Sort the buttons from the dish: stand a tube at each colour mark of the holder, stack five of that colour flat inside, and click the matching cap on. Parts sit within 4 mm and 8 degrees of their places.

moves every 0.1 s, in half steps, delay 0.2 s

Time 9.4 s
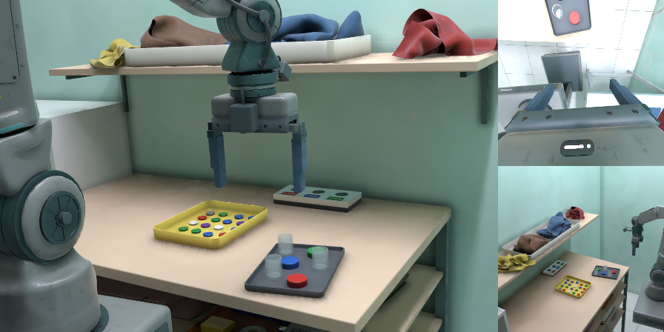C514 R501562446500600501591500457110e429464414

hold
B505500495
B518500482
B533499467
B540498459
B535499465
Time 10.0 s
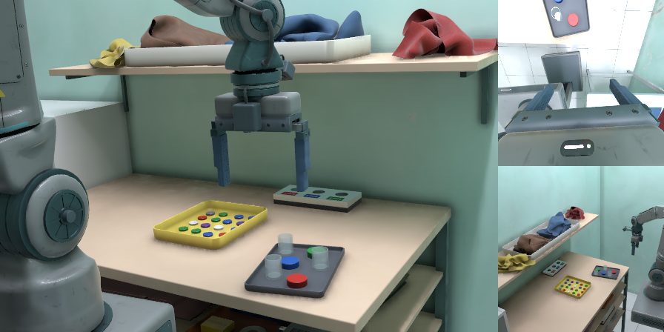C514 R505562448501600501589500454110e432464420

B519500482
hold
hold
hold
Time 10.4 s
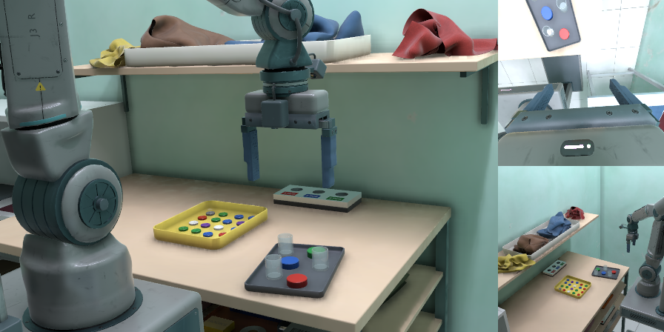C514 R512562451500600500585500448110e437464428

hold
hold
hold
R500502500
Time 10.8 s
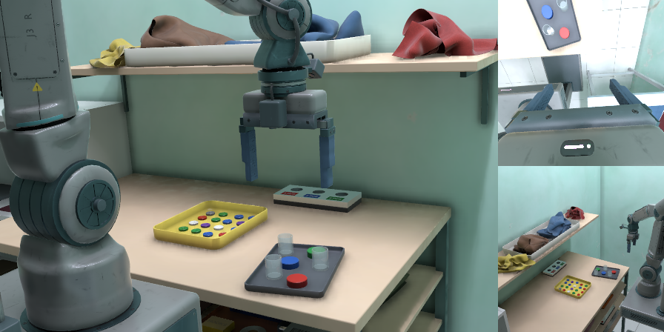C514 R512562451500600501585500448110e436464427

R500510500e500510500
R500520500e500522500
R500534500e500536500
R500544500e500542500
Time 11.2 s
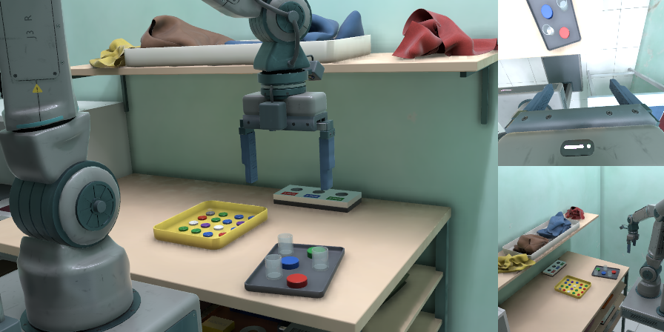C514 R512564451500600501585500448110e436466427

R500554500e503546505
R500556500e505546505
R500550500e502544502
R500544500e500544500
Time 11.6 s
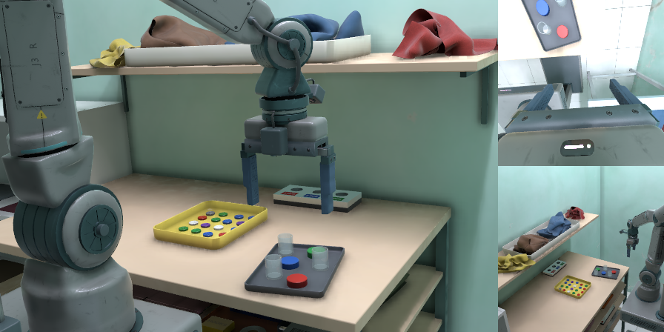C514 R512574451500600501585500448110e437475428

R500542500e500544500
R500542500e500544500
R500542500e500544500
R500544500e500544500
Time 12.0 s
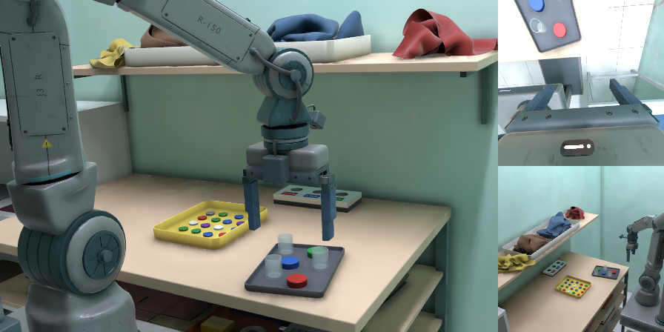C514 R512583451500600501585500448110e437484428

R500544500e500544500
R500542500e500544500
R500542500e500544500
R500542500e500544498
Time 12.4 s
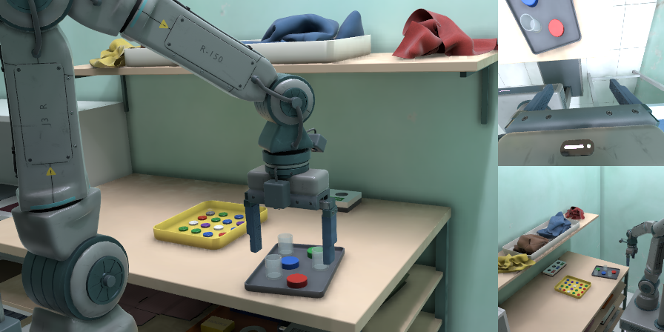C514 R512592451500600501585500448110e437493428

R500544500e500544498
R500542500e500544500
R500538500e498544498
R500528500e495542493
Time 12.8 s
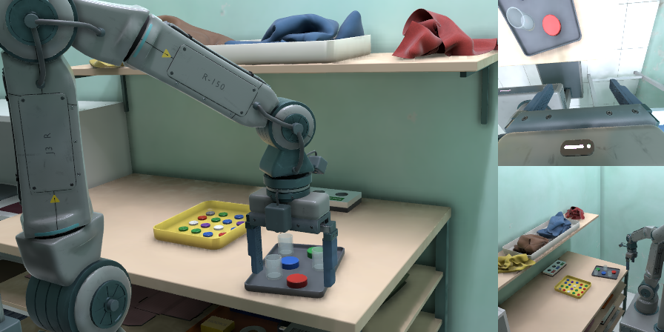C514 R512601451500600501585500448110e437502428

R500516500e495528493
hold
hold
hold
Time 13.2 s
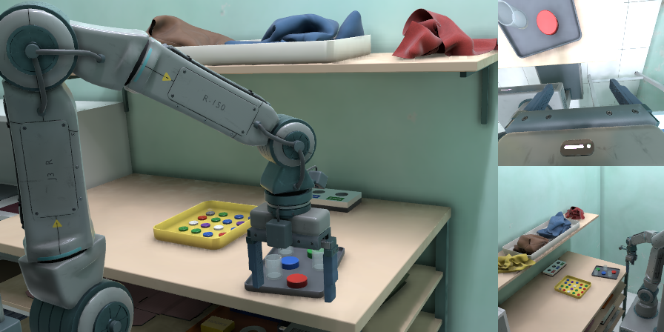C514 R512605451500600501585500448110e436508427

R500500500
Re497510495
Re492522490
Re488532486
Re489538484
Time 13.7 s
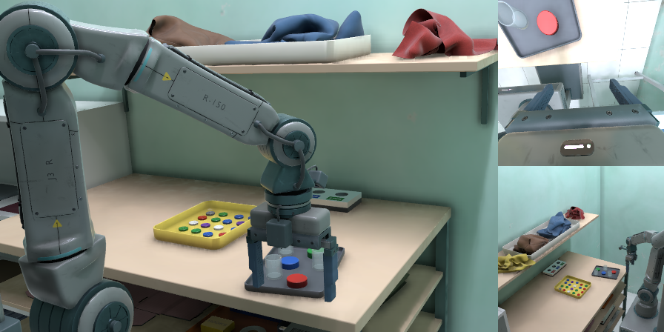C514 R512605451500600501585500448110e436509426

Re489540484
Re490540486
Re492534490
Re495526493
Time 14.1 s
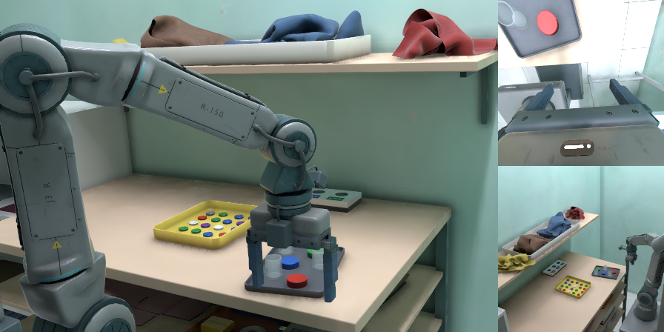C514 R512605451501600501585500448110e433517423

R500502500
hold
hold
hold
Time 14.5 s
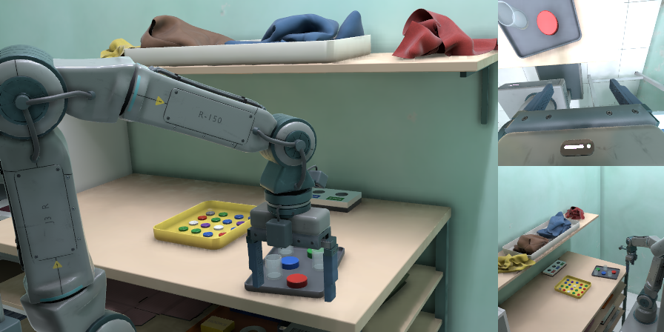C514 R512605451500600501585500448110e432521422

R500474512504502499460
R498448526507506495460
R496446548514512490460
R493466566519518485471
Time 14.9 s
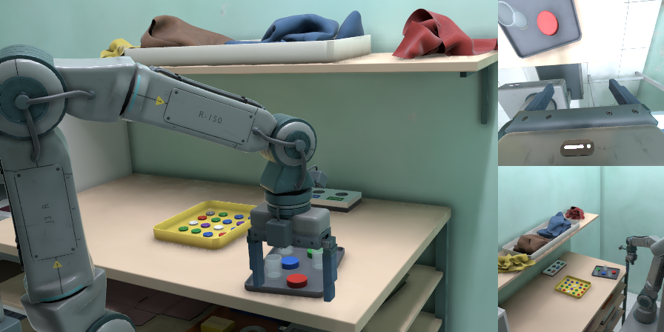C514 R512602452501600502585500447078e431521420

R493484578523520484500
R490496581525520482500
R492506584524520480500
R490514583524522480500
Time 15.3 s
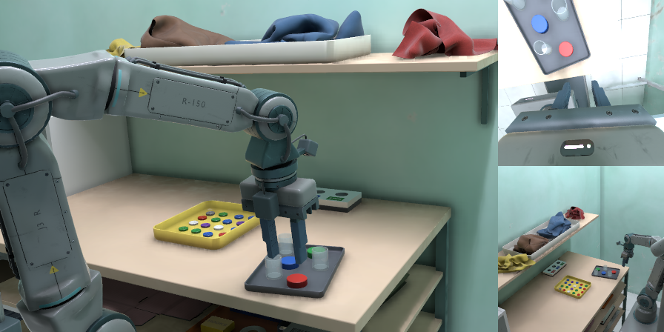C514 R510595466512598515578500437041e427522416

R490522583522522477500
R490526580522520477500
R491528565518516481500
R494528548513512486500
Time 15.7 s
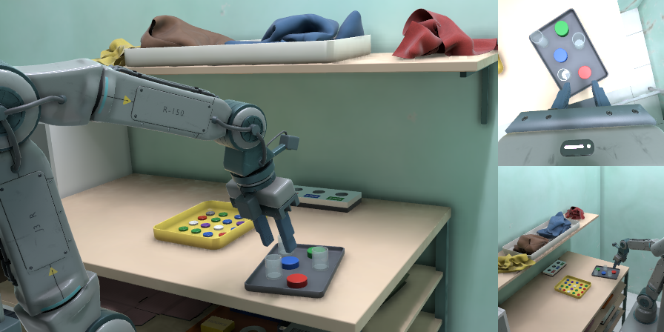C514 R508598483530592526567499426041e424523415

R498520526507506493500
hold
hold
hold
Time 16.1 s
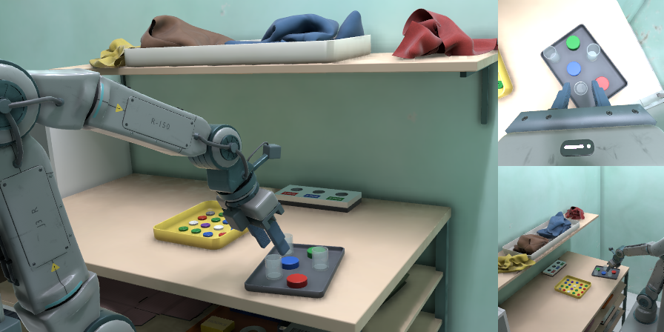C514 R507603491539587531562500421041e423522418

R500522500500500500500
R500540500
R500540500
R500524500
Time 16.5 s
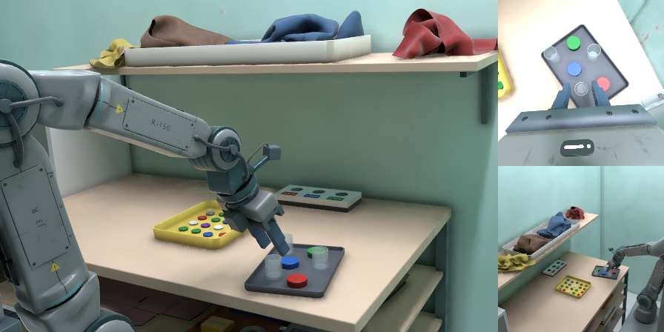C514 R507606491539587531562500421041e424522419

hold
hold
hold
R500500500500500500486
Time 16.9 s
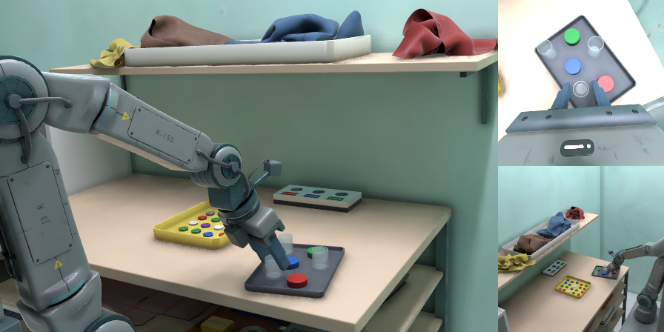C514 R507610491539587531562500421041e425521421

hold
hold
hold
hold
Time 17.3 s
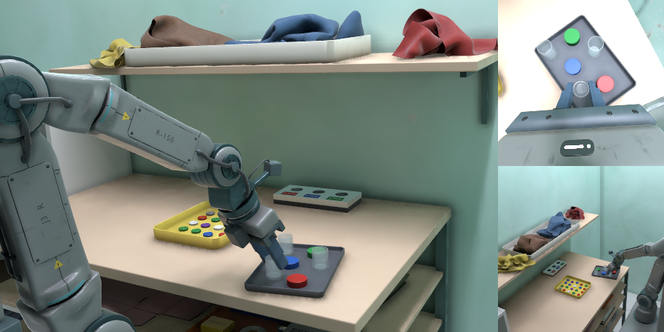C514 R507610491539587531562500421029e425521421

hold
R502474514
R506448534500496500500
R511440563500494500500
R514452584500492500500
R515464600500490500500
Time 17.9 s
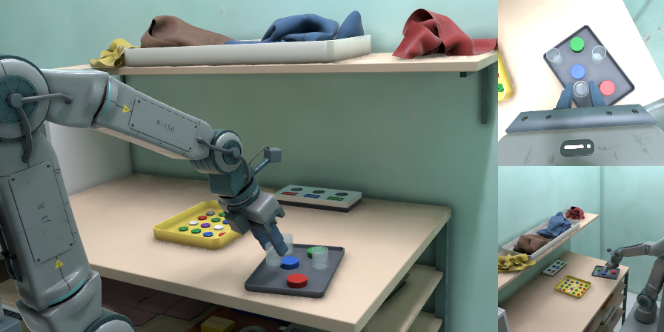C514 R509602497539587532563500423029e427521422

R516470606500488500500
R518480609500488500500
R518488609500488500500
R518494607502488500500
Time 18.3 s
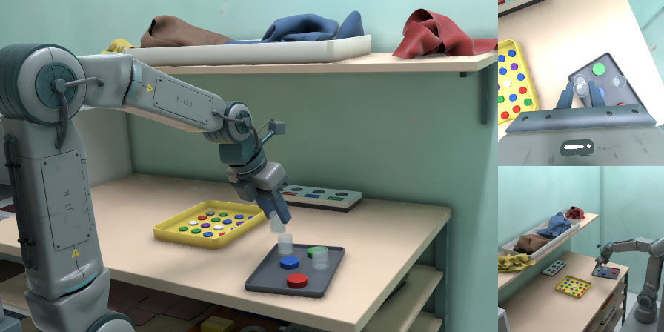C514 R512595519536587534569500428029e436519435

R518496607502488500500
R518500607502488498500
R518502607502488498500
R518506607500488500500
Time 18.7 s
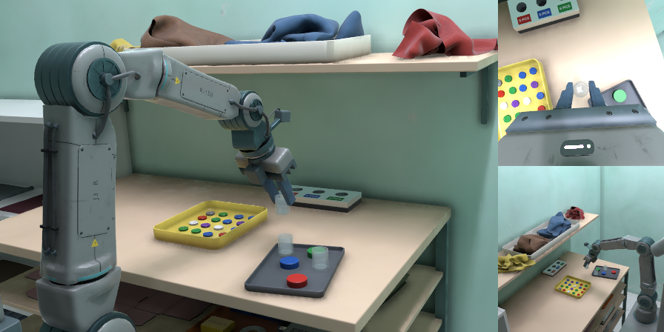C514 R516594540533587537575500434029e445521451

R518508607500488500500
R518510607502488500500
R518510607502490500500
R518510607502490498500
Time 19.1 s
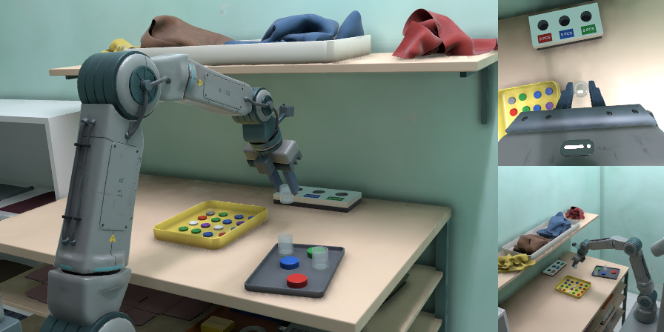C514 R519596562530587540580500440029e454526468

R518512607500488498500
R518512607500488500500
R518512607502488500500
R518512607502488500500
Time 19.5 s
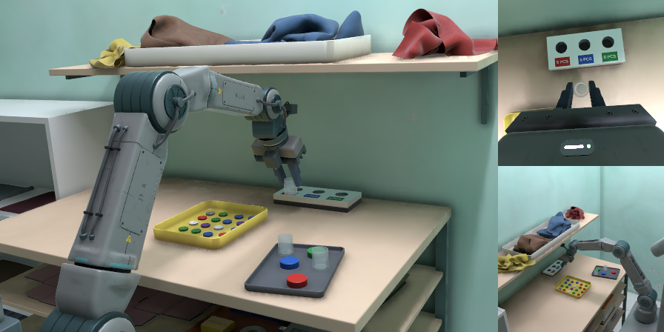C514 R523598584527587541584500447029e463537485

R519510603502490498500
R516514586502492500500
R509512565502494500500
R506504534502496498500
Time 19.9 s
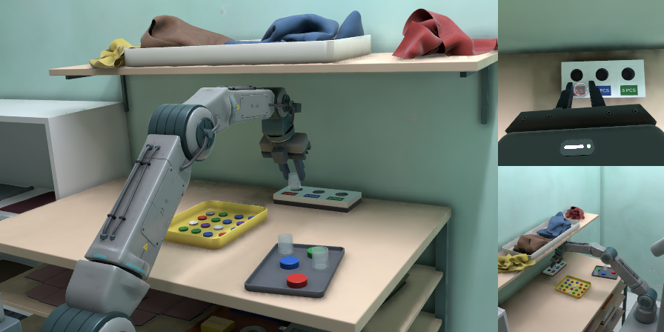C514 R527601604523587543588500453029e471554502

hold
hold
hold
R504506501
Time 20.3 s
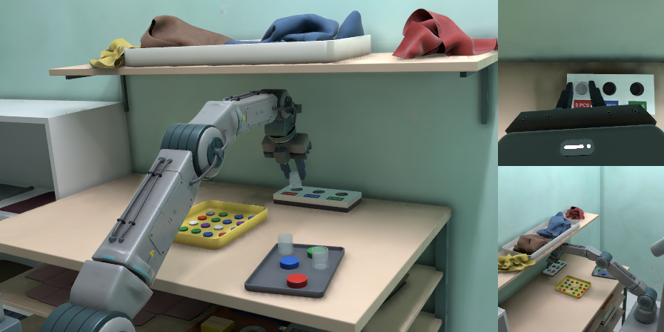C514 R527602609523587545589500455029e472560506

R506512501
R504518501
R502520498
R500518498
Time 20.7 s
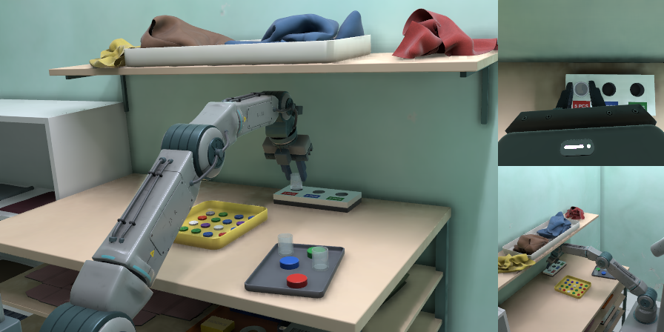C514 R528604609523587544589500455029e473560506

R500518500
R500510500
hold
hold
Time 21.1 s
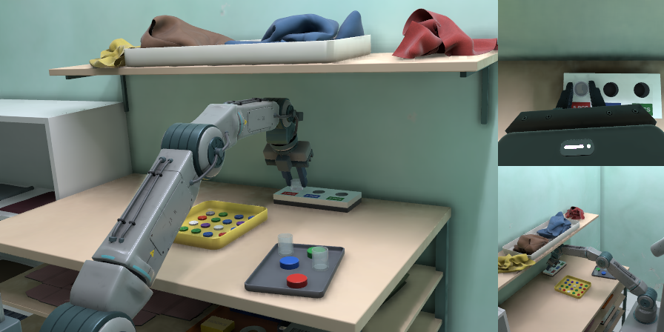C514 R528607609523586545589500455029e473560506

hold
R500500500500500500509
hold
hold
R500500500
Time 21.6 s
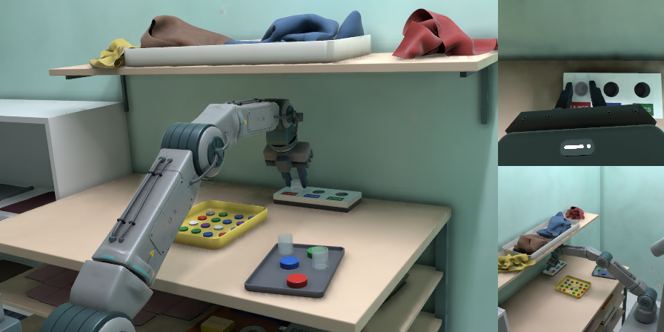C514 R528607609523586545589500455038e473560506

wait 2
R500482498500500500503
R499464492
R495458469500502500500
R492464444500504500500
R488474417500508500500
